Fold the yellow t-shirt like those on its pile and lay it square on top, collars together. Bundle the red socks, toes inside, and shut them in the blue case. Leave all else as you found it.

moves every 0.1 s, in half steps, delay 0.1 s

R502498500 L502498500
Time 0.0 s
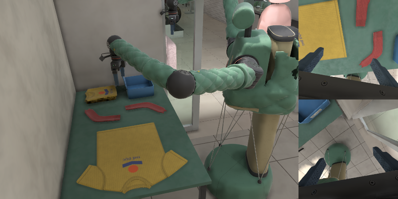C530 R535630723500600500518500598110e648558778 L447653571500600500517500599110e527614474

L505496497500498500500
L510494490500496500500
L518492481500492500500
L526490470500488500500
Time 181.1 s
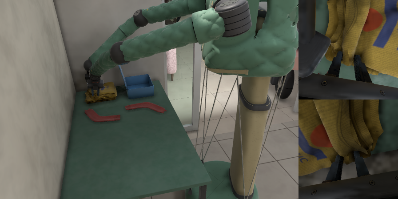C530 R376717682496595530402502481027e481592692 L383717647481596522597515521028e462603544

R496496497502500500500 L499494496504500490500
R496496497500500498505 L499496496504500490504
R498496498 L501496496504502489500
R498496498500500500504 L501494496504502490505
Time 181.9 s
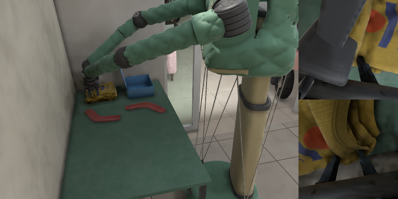C530 R373717682498595531402504481045e480593688 L381717646497596528598497519045e466610549

R496494497 L503492494
R498494498500500500504 L501492494502500500505
R498496498 L503492496
R498496498502500498504 L503492494502500502504
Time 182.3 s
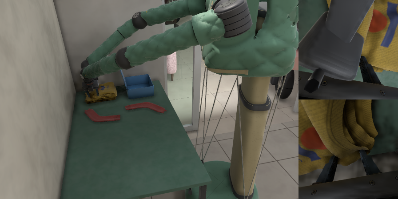C530 R372717682498595531402504481053e479594687 L380717646499596529598496519054e467611550

R496494497 L501492494
R497494495500500500505 L499492492502500500505
R498496498500500500500 L503492494
R500496498 L505490493
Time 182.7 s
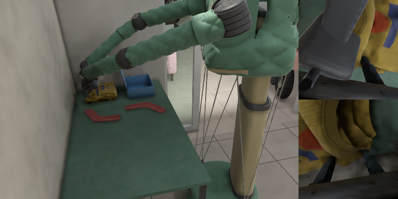C530 R371717682499595531402506481062e479595685 L379717646499595530598495519063e468612552

R500496498
hold
L507490493
hold
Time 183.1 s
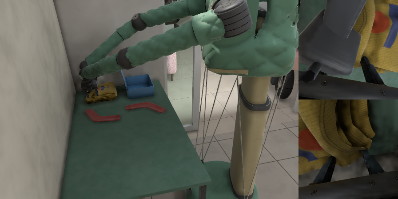C530 R371717682499595531402506481062e479596684 L378717646499595530598495519063e468611552

hold
hold
R503494496
R503492494 L508488491
hold
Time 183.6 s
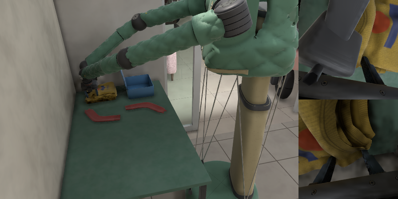C530 R371717681499595532402506481062e478596684 L378717646499595530598495519063e467611551

hold
hold
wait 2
L509490494
hold
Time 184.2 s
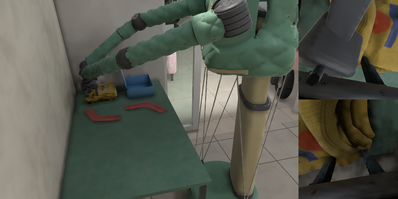C530 R371717681499595532402506481062e478595684 L378717646499595530598495519063e467611551

hold
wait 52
R504490499 L507486495
R504486499500500500497 L507480495502500502500
R502478498500500500496 L509474495
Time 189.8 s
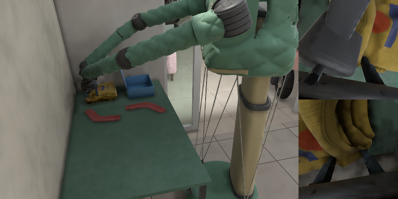C530 R371716681499595532402506481062e479595685 L378716646498595531598496519063e466610549

R503472496 L507470495500500502500
R505468495500502500503e492504476 L506466499500500502500
R507466497e490502478 L506462499502500502497e505492527
R504466499 L508464499502500502497
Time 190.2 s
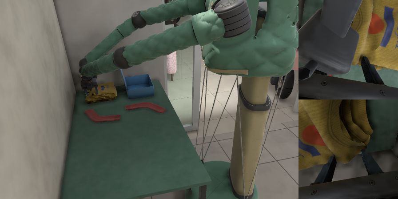C530 R371711681500595531402506482060e479590688 L379711646497595531598497519063e463606544

R504468499 L506466499
R507476497 L506474499
R507482497500500500490 L506480499500500500491
R507486497 L506486501
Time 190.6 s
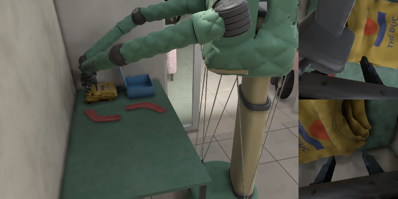C530 R372706681500595531402506482061e479586690 L380706646497595531598497519051e461602541

R507490497500500500480 L506490501500500500491
R507492497 L508490501
R507492497502500500491 L508490501500500498491
R509492497 L508492501
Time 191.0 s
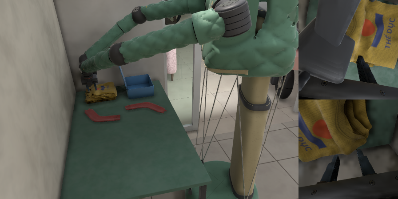C530 R373705681500595531402506482032e480585691 L380705647497595531598497519033e461602541

R509494497500500498491 L510492502500500498491
R509494497 L508492501
R507494497500500498491 L506492503500502498491
R506494499 L506492501
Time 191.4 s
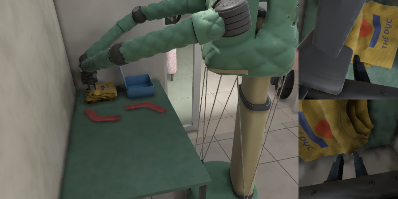C530 R374705681501595531402507482014e480585692 L381705648499595531598495519015e461602543

hold
hold
hold
hold
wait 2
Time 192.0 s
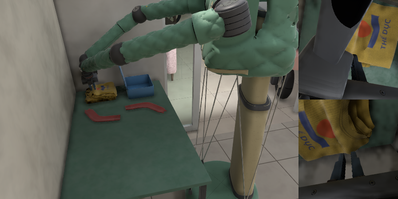C530 R374705681501595532402507482014e480585692 L381705648500595531598494518015e461602543

L502494498
hold
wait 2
R503498496500500500497 L503496496502498500497
R502502498 L503500496502498502500
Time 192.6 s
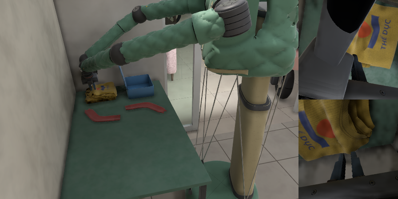C530 R374705681501595531402507482014e480585692 L381705649500595531598494518015e461602543

R504506499 L503502496
R504506499 L502502498501500504500
R502506498 L502502498
R502506498502500502500 L502504498501500504500
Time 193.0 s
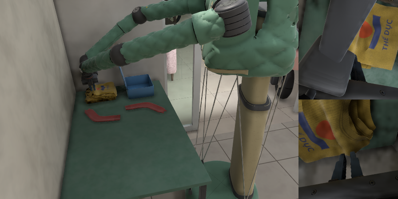C530 R374707681501595531402507482011e480587691 L381706649498595532598496519012e462603543

R502506498 L502502498
R502506500500500500503 L502502498501498504503
R502506498 L502502498
R503506496 L501504496501500504500
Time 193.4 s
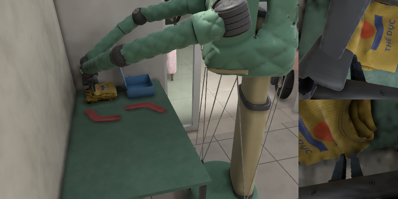C530 R374709681501595532402507482014e480589691 L381708649495594533598498519012e462605543

R503506496502498502495 L500502498501500504500
R502506498 L500502498501498504503
R502506498500500500495 L500502498501498504496
R500504498e487534457 L499502496501500504500
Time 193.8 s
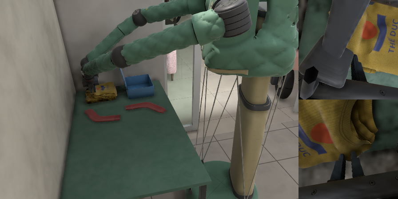C530 R374712681500595532402506482008e480590690 L380711649493594534598501520008e463606543

R496504497500500502500e486532455 L499502496501500504500
R495502495 L497502495501498504500
R496502497 L497502495
R496502497 L499502496501500504500
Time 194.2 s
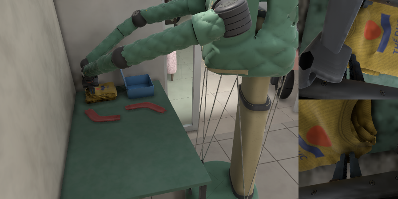C530 R373714681500595531402506482008e479591687 L378713649490593535598503521008e463607544

R494502497502500502500 L499502496
R493502495 L497500495
R493502495500500502500 L497500495501500504500
R494500497 L495498495
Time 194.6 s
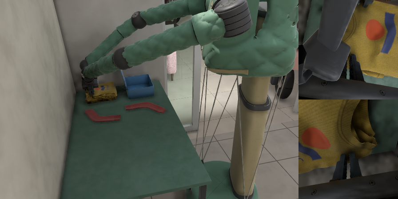C530 R371716680499595532402505482008e478594684 L377714649489593535598504520008e464609544

R494500497500498502500 L495498495501498504500
R492498497 L497498495
R490498496499500504500 L495498493499500504500
R491498494 L495496495501500504500
